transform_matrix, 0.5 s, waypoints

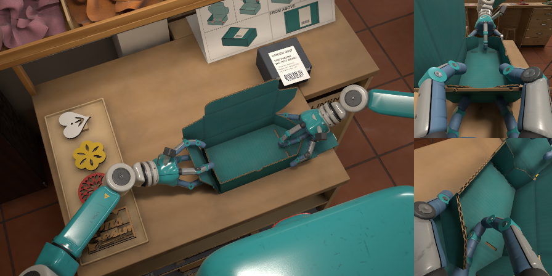R 412 -120 29, -3 85 -52, 100 3 -1, 126, tips 0 -62 122, 6 0 122, 0 84 117, -3 0 122. L 412 104 84, 4 -95 -31, -70 -25 67, 65, tips 0 40 123, 40 0 123, 0 -39 123, -38 0 123. Base. Camera -56 225 1168, 43 -13 -89, -33 -94 -2
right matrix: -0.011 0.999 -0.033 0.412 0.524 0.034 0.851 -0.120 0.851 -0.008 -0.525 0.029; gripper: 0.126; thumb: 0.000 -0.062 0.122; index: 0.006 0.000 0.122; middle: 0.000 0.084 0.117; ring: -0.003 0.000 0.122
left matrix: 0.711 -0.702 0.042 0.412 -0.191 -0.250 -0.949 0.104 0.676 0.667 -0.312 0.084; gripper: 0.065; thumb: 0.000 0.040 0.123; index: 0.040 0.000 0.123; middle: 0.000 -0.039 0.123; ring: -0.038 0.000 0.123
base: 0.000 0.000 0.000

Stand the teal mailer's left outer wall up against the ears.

right matrix: -0.013 0.999 -0.036 0.410 0.527 0.037 0.849 -0.118 0.850 -0.008 -0.527 0.028; gripper: 0.118; thumb: 0.000 -0.045 0.124; index: -0.006 0.000 0.114; middle: 0.000 0.058 0.127; ring: 0.010 0.000 0.113
left matrix: 0.708 -0.706 0.036 0.410 -0.081 -0.132 -0.988 0.092 0.702 0.696 -0.151 0.126; gripper: 0.052; thumb: 0.000 0.039 0.123; index: 0.039 0.000 0.123; middle: 0.000 -0.038 0.123
base: 0.000 0.000 0.001
